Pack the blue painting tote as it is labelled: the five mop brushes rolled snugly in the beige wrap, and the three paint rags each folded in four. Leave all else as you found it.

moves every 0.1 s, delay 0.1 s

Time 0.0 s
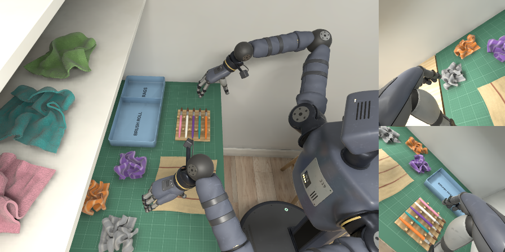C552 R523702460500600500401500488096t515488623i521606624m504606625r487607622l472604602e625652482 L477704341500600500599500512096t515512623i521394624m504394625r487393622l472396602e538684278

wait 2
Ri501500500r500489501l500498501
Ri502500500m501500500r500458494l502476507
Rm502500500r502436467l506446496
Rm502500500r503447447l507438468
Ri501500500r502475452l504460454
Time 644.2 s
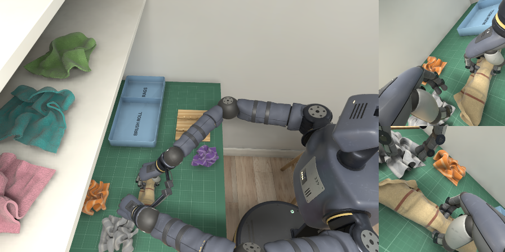C552 R455758380497600499400497495029t516525624i524570625m506569625r491540559l479540554e537703439 L447740347497599516579512440030t515476625i524431625m506431625r490459566l478461560e531670285

Ri500496500m500496500r499502500
Rl500500501
Rt500505499i500495499m500495499r500501501
Rt500506499
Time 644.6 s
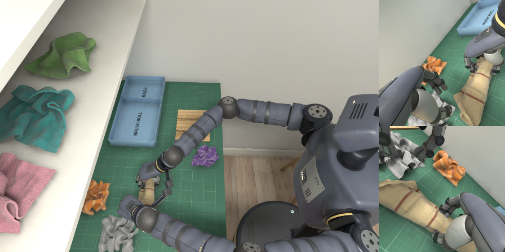C552 R455758380497600499400497495029t515525624i524569625m506569625r490541559l479540554e537703439 L447740347497599516579512440030t515476625i524431625m506431625r490459566l478461560e531670285

R501503500m500495499
R501501500
R501500500
R501499500
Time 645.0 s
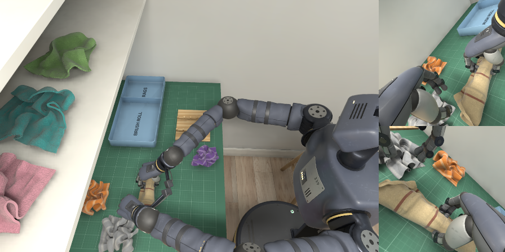C552 R455758380497600499400497495028t515525624i524568625m506568625r490542560l479540554e537703439 L447740347497599516579512440030t515476625i524431625m506431625r490459566l478461560e531670285

R501497500t500507499i499495500m500495499
R501496500t500508498i499495499m500494498
R500495501t500509498i499495499m500494498r500500499l500500499
R500494501t501510497i500494498m499494498r500501498
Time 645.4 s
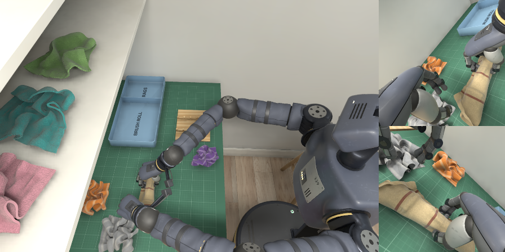C552 R455757380498600500400498495024t515527624i523566625m507565625r490542560l479540554e537702440 L447740347497599516579512440030t515476625i524431625m506431625r490459566l478461560e531670285

R500493502t501512497i500494499m499493498l500501498
R500493502t501513497i500494499r500501498
R500493502i500496500r500501498l500501498
R500493501t500505499m500496499
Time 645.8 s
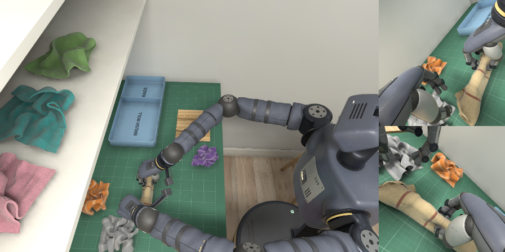C552 R455754381498600499400498495009t516536622i523561624m506560623r490543558l478541552e537701440 L447740347497599516579512440030t515476625i524431625m506431625r490459566l478461560e531670285

R500495501t500505499i499496499
Rt500506499i499496499m500496500
Ri499496499m500496500r499500499
R500499500t500506498i500496499m500496499
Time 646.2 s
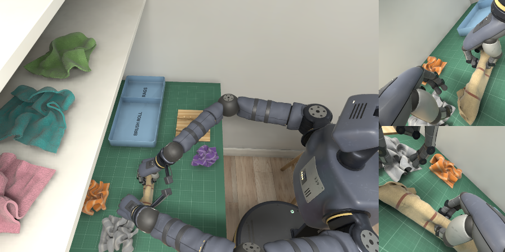C552 R455753381498600499400498495006t516538622i523559624m506558624r490543556l478541551e537700441 L447740347497599516579512440030t515476625i524431625m506431625r490459566l478461560e531670285

Rt500507498i500495499m500495499
hold
Ri499495499
Rt501508498i499494499m500495498
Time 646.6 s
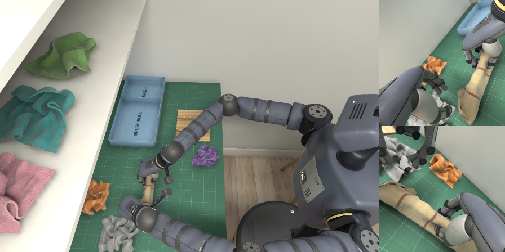C552 R455753381498600499400498495005t516537623i523558624m506557624r489543556l478541551e537700441 L447740347497599516579512440030t515476625i524431625m506431625r490459566l478461560e531670285

hold
R501499499t501509497m500495498
Rt501510497i499494498m499494498
R500499500
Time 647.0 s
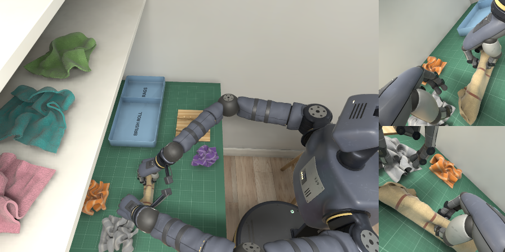C552 R455753381498600499400498495005t516537623i523557625m506556624r489543556l478541551e537700441 L447740347497599516579512440030t515476625i524431625m506431625r490459566l478461560e531670285

hold
hold
Rt501511497i499494498
hold
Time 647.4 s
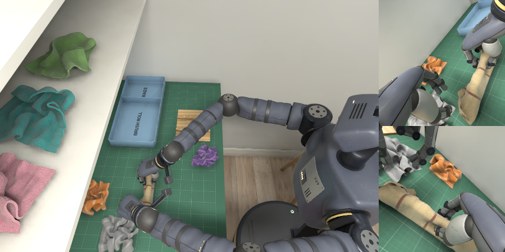C552 R455753381498600499400498495005t516537623i523557625m506556625r489543556l478541551e537700441 L447740347497599516579512440030t515476625i524431625m506431625r490459566l478461560e531670285

R501498501
R501495502i499493498m500494497
R500493504
R500493504
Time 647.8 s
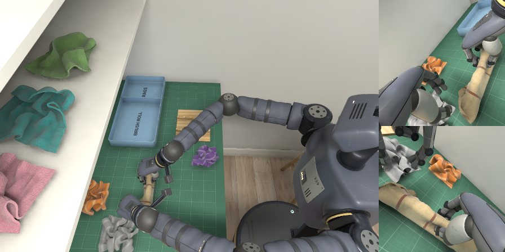C552 R455751381498600499400498495005t516537624i523557625m506556625r489543556l478541551e537700441 L447740347497599516579512440030t515476625i524431625m506431625r490459566l478461560e531670285

R501493504
R501493504t501512496m500493498
R501493504e501492504
R500493504e500493502
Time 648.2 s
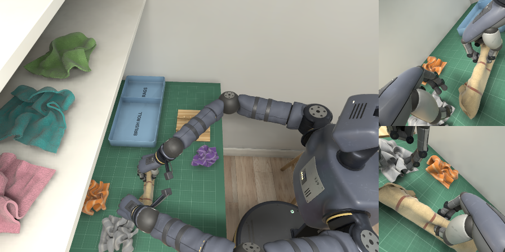C552 R455748383498600499400498495004t516537624i524557625m506556625r489543556l478541551e538699443 L447740347497599516579512440030t515476625i524431625m506431625r490459566l478461560e531670285

R500494503
Ri499493498
hold
hold
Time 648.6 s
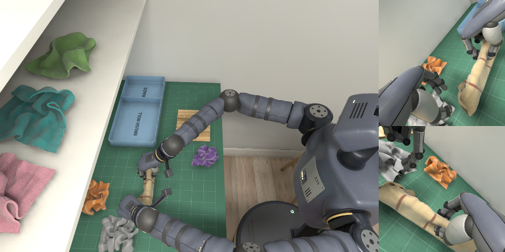C552 R455747384498600499400498495004t516537624i524557625m506555625r489543556l478541551e538697443 L447740347497599516579512440030t515476625i524431625m506431625r490459566l478461560e531670285

R500499500i498492497
hold
Rt501513496
hold
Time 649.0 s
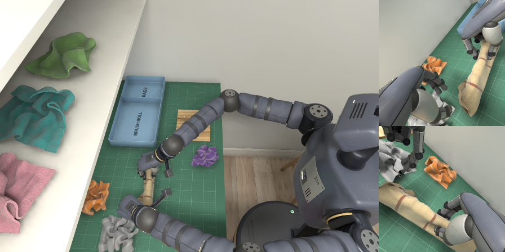C552 R455747384498600499400498495004t515536624i523556625m506555625r489543556l478541551e538697443 L447740347497599516579512440030t515476625i524431625m506431625r490459566l478461560e531670285

hold
hold
hold
hold
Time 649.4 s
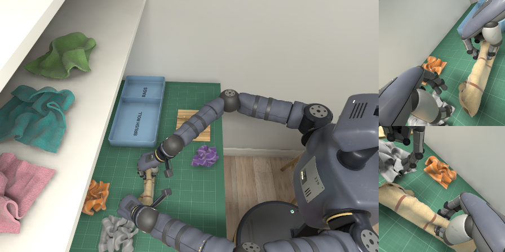C552 R455747384498600499400498495004t515536624i523556625m506555625r489543556l478541551e538697443 L447740347497599516579512440030t515476625i524431625m506431625r490459566l478461560e531670285

hold
hold
hold
hold
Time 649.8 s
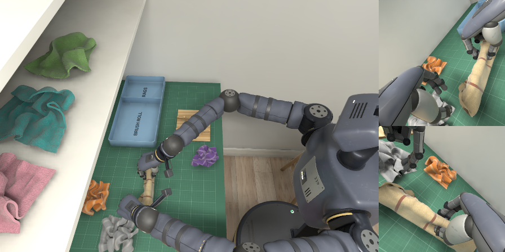C552 R455747384498600499400498495004t515536624i523556625m506555625r489543556l478541551e538697443 L447740347497599516579512440030t515476625i524431625m506431625r490459566l478461560e531670285

R500497503
R500494505
R500492506
R500492506
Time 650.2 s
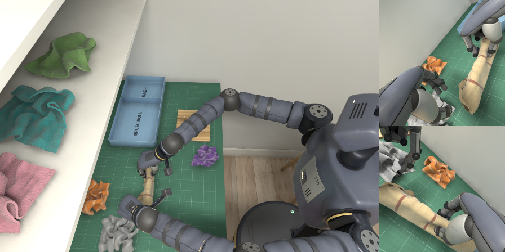C552 R455745386498600500400498495004t515536624i523556625m506555625r489543556l478541551e538696444 L447740347497599516579512440030t515476625i524431625m506431625r490459566l478461560e531670285

R499490510
R498488514500501501500
R498487516
R498487517
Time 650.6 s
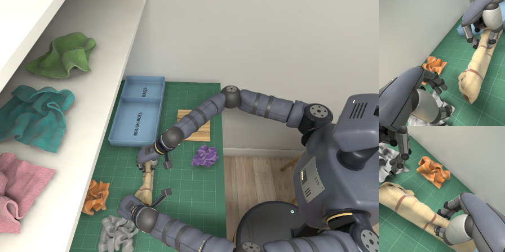C552 R454741390497600500400497496004t515536624i523556625m506555625r489543556l478541551e539695447 L447740347497599516579512440030t515476625i524431625m506431625r490459566l478461560e531670285

R498489520
R497492522500501501500
R497493523
R497493523e506494512
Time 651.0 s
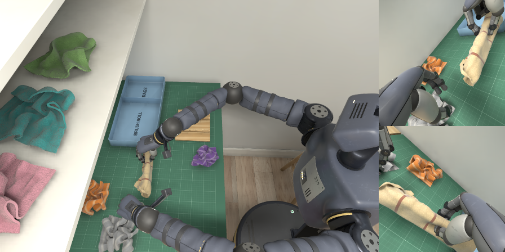C552 R453737399496600500400496497004t515536624i523556625m506555625r489543556l478541551e542693452 L447740347497599516579512440030t515476625i524431625m506431625r490459566l478461560e531670285

R497495529
R498498534500501501500
R498500537
R497500537
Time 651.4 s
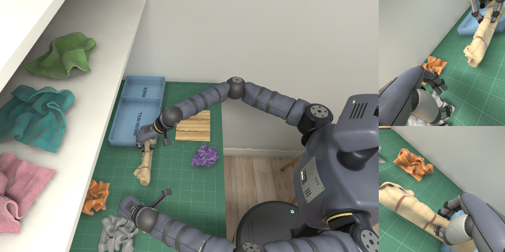C552 R452736412495600500400495498004t515536624i523556625m506555625r489543556l478541551e545692458 L447740347497599516579512440030t515476625i524431625m506431625r490459566l478461560e531670285

R497499537
R498500537
R498500537500501501500
R497499537e509498511
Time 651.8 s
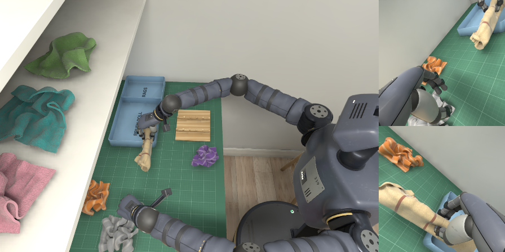C552 R451736429495600499400495498004t515536624i523556625m506555625r489543556l478541551e550693464 L447740347497599516579512440030t515476625i524431625m506431625r490459566l478461560e531670285

R497499537
R497499537
R498500537500501501500
R498499537
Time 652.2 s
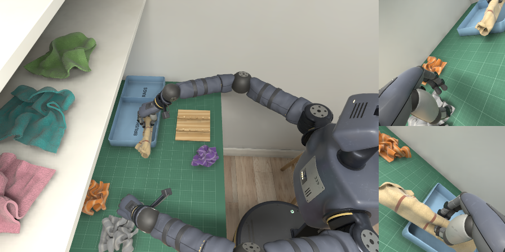C552 R450736445494600499400494499004t515536624i523556625m506555625r489543556l478541551e553694468 L447740347497599516579512440030t515476625i524431625m506431625r490459566l478461560e531670285

R498499537
R498500535
R498501529501501501500
R498501524
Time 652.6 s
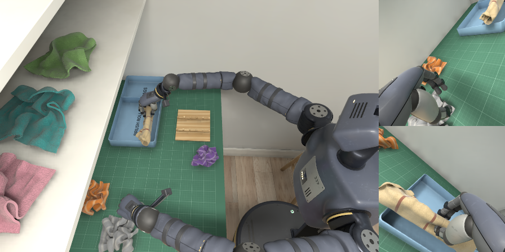C552 R449736460493600499400493500004t515536624i523556625m506555625r489543556l478541551e555695470 L447740347497599516579512440030t515476625i524431625m506431625r490459566l478461560e531670285

R498501521
R498501520
R498503515
R499504510
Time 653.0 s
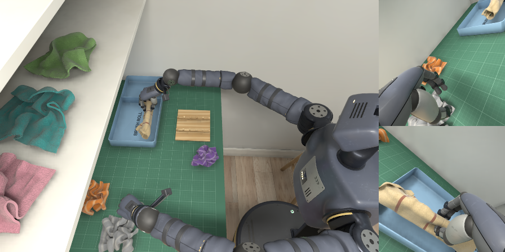C552 R448736470493600500400493500004t515536624i523556625m506555625r489543556l478541551e555695470 L447740347497599516579512440030t515476625i524431625m506431625r490459566l478461560e531670285

R500504507
R500503506
R500502504
hold
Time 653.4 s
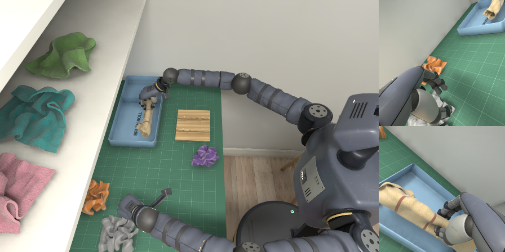C552 R447738473493600500400493500004t515536624i523556625m506555625r489543556l478541551e554696469 L447740347497599516579512440030t515476625i524431625m506431625r490459566l478461560e531670285

hold
hold
hold
hold
hold
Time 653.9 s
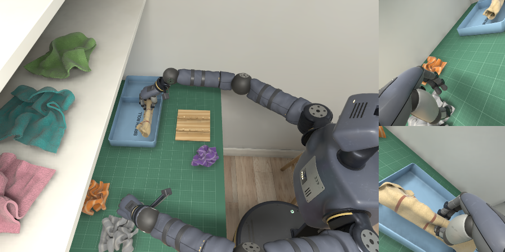C552 R447739473493600500400493500004t515536624i523556625m506555625r489543556l478541551e554696469 L447740347497599516579512440030t515476625i524431625m506431625r490459566l478461560e531670285

R500506500500500499500e497499498
R500513500e498502498
R500515499499500499500e499505498
R500516500
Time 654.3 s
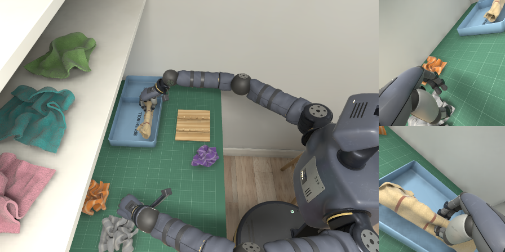C552 R447742473494600500400494500004t515536624i523556625m506555625r489543556l478541551e554697468 L447740347497599516579512440030t515476625i524431625m506431625r490459566l478461560e531669285

R499512500500500499500
R499510499
R500508499500500499500
R500508500
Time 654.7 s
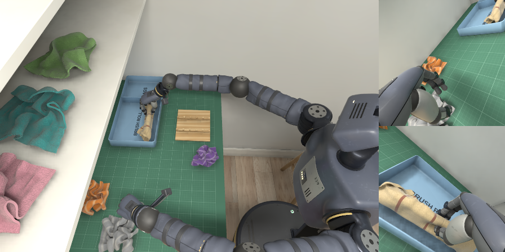C552 R447748473495600500400495500004t515536624i523556625m506555625r489543556l478541551e553699467 L447740347497599516579512440030t515476625i524431625m506431625r490459566l478461560e531670285

R499508500
R499509500500500499500
R497507500
R495506500
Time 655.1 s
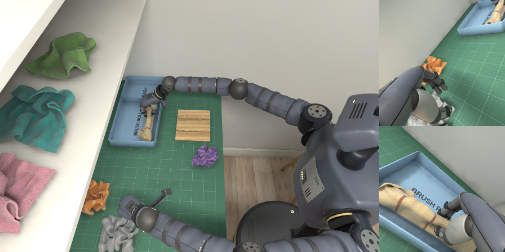C552 R447752473497600499400497500004t515536624i523556625m506555625r489543556l478541551e551701465 L447740347497599516579512440030t515476625i524431625m506431625r490459566l478461560e531670285

R494505500
R494505500
R493504500500500501500
R493503500
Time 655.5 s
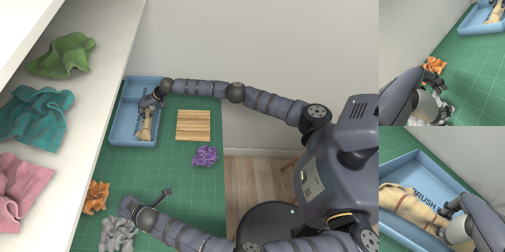C552 R444754473497600499400497500004t515537624i523556625m506555626r489543556l478541551e548702460 L447740347497599516579512440030t515476625i524431625m506431625r490459566l478461560e531670285

R493504501501500501500
R493505501
R495504501500500501500
R498504500m499492496
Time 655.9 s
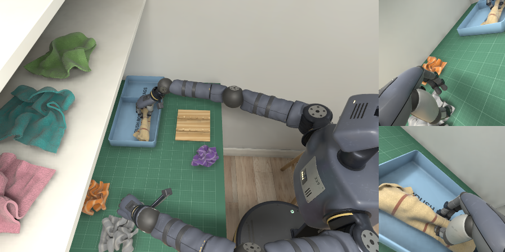C552 R441754473495600500400495500004t515537624i523556625m506556626r489543556l478541551e544702454 L447740347497599516579513440030t515476625i524431625m506431625r490459566l478461560e531670285

hold
hold
hold
hold
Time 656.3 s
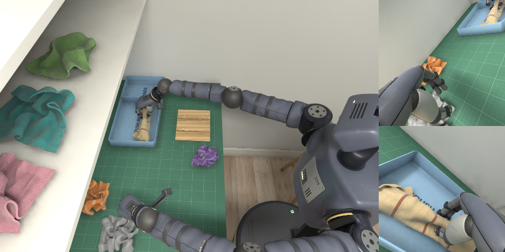C552 R441754473494600500400494500005t515536624i523556625m506556626r489543556l478541551e543702453 L447740347497599516579512440030t515476625i524431625m506431625r490459566l478461560e531670285

Rt501510497i499495498m500495497r500499502l500500501
Rt501502500i500501500m500500499r500498506l501499503
R501502501t501498500i500503500m500503499r500499506l501498507
Ri501503500m500503499r500499505l501499504
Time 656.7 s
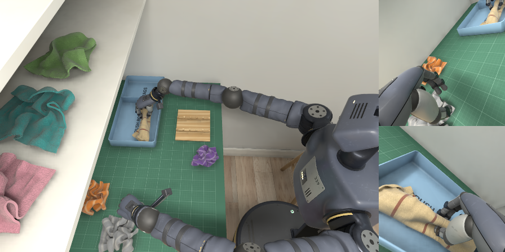C552 R441755473494600500400494500006t515535624i523557625m506557626r490541559l478541553e543702453 L447740347497599516579512440030t515476625i524431625m506431625r490459566l478461560e531670285

Rt500498500i501503500m500503500
R500500500t500497500i500504500m500504500r500500502l500500502
Rt500497500i500503500r500500502
Rt500495500i500504500m500504500
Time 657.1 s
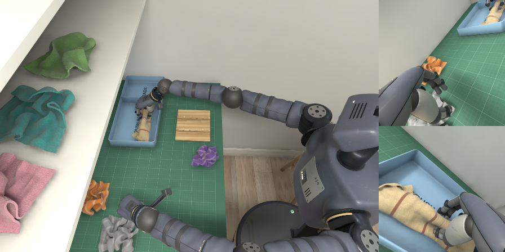C552 R441755473495600500400495500014t515532624i524561625m506561625r490541563l478540557e543702454 L447740347497599516579512440030t515476625i524431625m506431625r490459566l478461560e531670285

R500498500t500497500i500503500r500500502l500500501
hold
Rr500499501
Rt500497500i500503500m500503500l501499501
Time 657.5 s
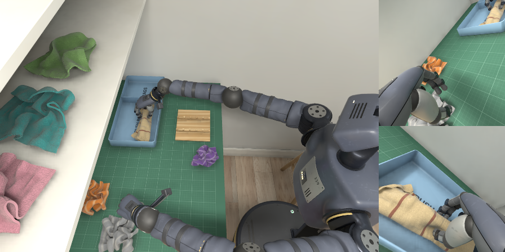C552 R441755473495600500400495500020t515529624i524565625m506564625r490541566l478540559e543702454 L447740347497599516579512440030t515476625i524431625m506431625r490459566l478461560e531670285

hold
hold
hold
Rt500497500i500503500m500503500
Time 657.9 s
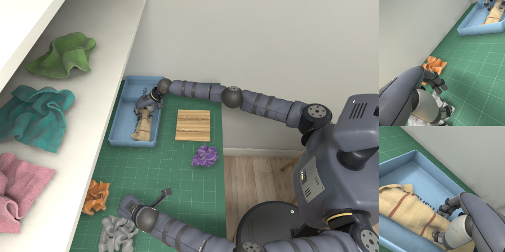C552 R441755473495600500400495500026t515526624i524567625m506567625r490540566l479539560e543702454 L447740347497599516579512440030t515476625i524431625m506431625r490459566l478461560e531670285

R500499500
Rt500495500i500505500m500505500
R500498499
Rt500495500i500504500m500505500
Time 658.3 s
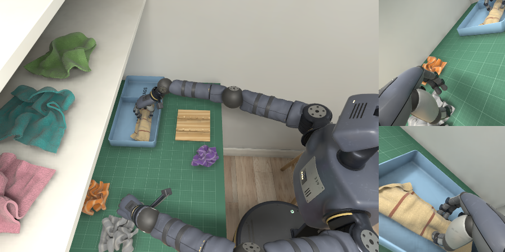C552 R441754473495600500400495500033t515523624i524571625m506571625r490540566l479539560e543702454 L447740347497599516579512440030t515476625i524431625m506431625r490459566l478461560e531670285

R501498500t500496500i500504500
Rt500495500i500504500m500504500
Rt500496500i500504500m500504500
R500497500
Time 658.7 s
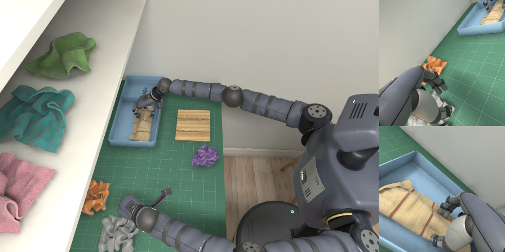C552 R441754473495600500400495500043t515518624i524576625m506576625r490540566l479539560e544701455 L447740347497599516579512440030t515476625i524431625m506431625r490459566l478461560e531670285

R501490500
R502483499t501499500i500501500m500501500
R502480499
R502479498t500499500i500501500
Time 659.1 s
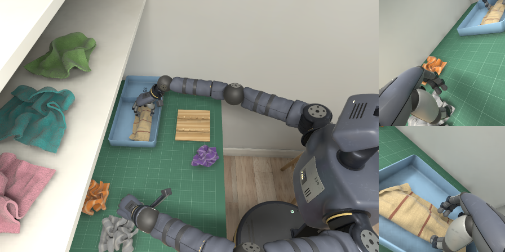C552 R441749473495600500400495500047t515516624i524578625m506578625r490540566l479539560e545700457 L447740347497599516579512440030t515476625i524431625m506431625r490459566l478461560e531670285

R502480498
R502481498t500499500m500501500
R502481499
R502482498
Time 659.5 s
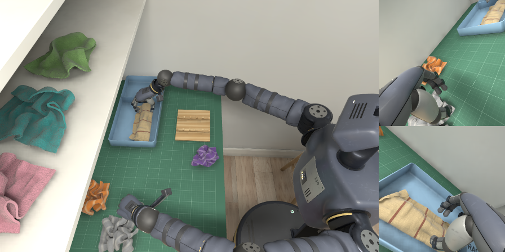C552 R442740472495600500400495500049t515515624i524579625m506579625r490540566l479539560e547696460 L447740347497599516579512440030t515476625i524431625m506431625r490459566l478461560e531670285

R501489498
hold
hold
R500500500
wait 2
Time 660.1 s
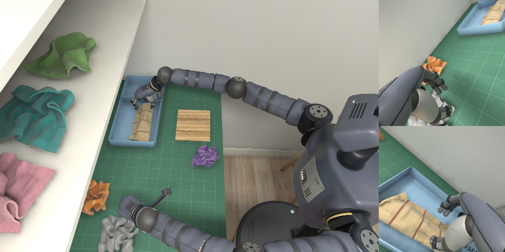C552 R443737472495600500400495500049t515515624i524579625m506580625r490540566l479539560e547694461 L447740347497599516579512440030t515476625i524431625m506431625r490459566l478461560e531670285

R502500500 B502500500
R505500500e507498509 B505500500
R508501500e510498514 B508500500
R510501499 B510500500
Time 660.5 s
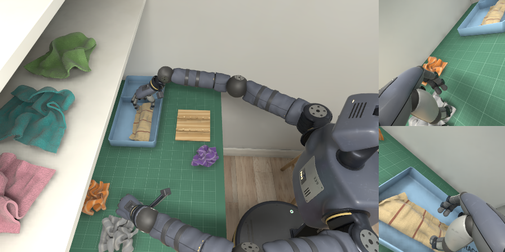C552 R443736472495600500400495500049t515515624i524579625m506580625r490540566l479539560e548694462 L446740347497599516579513440030t515476625i524431625m506431625r490459566l478461560e530669285

R512500499 B512500500
R514499500 B514500500
R514500500 B514500500
R513501499 B514500500
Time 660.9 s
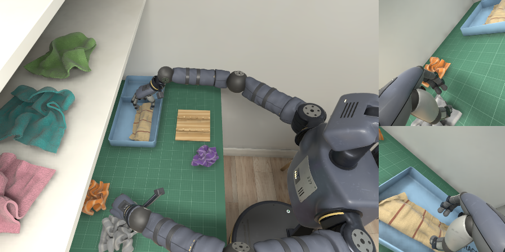C552 R443737472495600500400495500049t515515624i524579625m506580625r490540566l479539560e549694470 L440740347497599516579512440030t515476625i524431625m506431625r490459566l478461560e525670285

R512500499 B512500500
R510499500 B510500500
R508499500 B508500500
R506499500 B505500500
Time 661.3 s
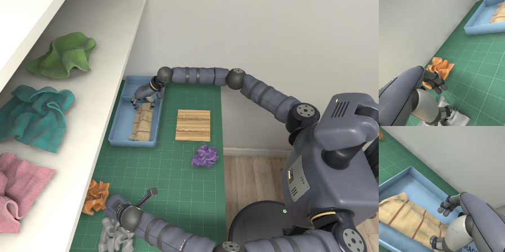C552 R442737472495600500400495500049t515515624i524579625m506580625r490540566l479539560e549695475 L435740347497599516579512440030t515476625i524431625m506431625r490459566l478461560e519670285

hold
hold
R501500500t500499500i500501500
R500506500t500497500i500503500m500502500
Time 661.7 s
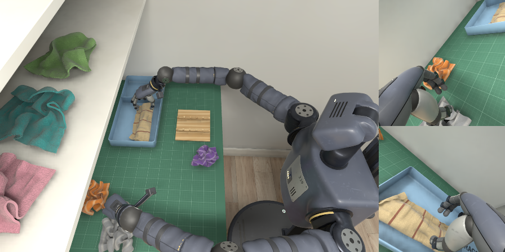C552 R443737472495600500400495500049t515515624i524579625m506580625r490540566l479539560e549695476 L434740347497599516579512440030t515476625i524431625m506431625r490459566l478461560e518670285

R498512500500500499500t500496500i500504500m500504500
R498515500500499498500t500495500i500505500m500505500
R498515500500499498500
R499514501t500496500i500504500m500504500
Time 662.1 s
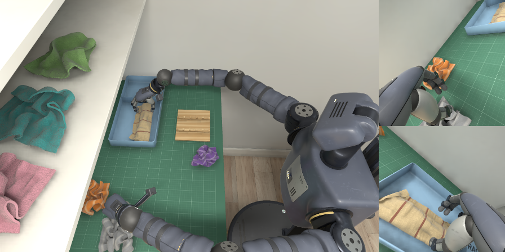C552 R442742472497600500400497499058t515510624i524583625m506584625r490540566l479539560e548697475 L434740347497599516579512440030t515476625i524431625m506431625r490459566l478461560e518669285

R499514501500500499500t500497500
R499515500500500498500t500495500i500505500m500504500
R498515500m500503500
R499515500501500499500
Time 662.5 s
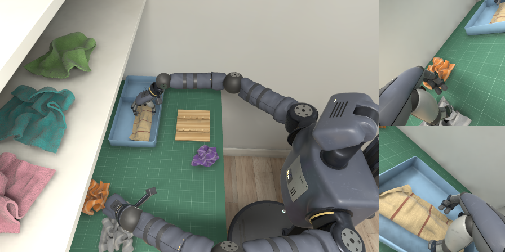C552 R442748472499600499400499499067t515506624i524588625m506588625r490540566l479539560e546699473 L434740347497599516579512440030t515476625i524431625m506431625r490459566l478461560e518669285

R500515500
R500515500
R500514500
R500510500
